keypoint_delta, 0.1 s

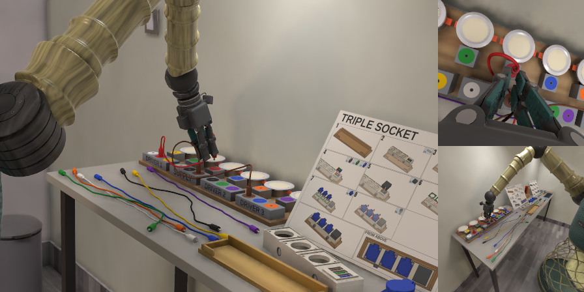R -14 490 1946, 32 93 20, 60 -4 -80, 12. Camera 1422, 1 24 97, 100 -4 0

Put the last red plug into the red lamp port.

R499515495510496499495498518
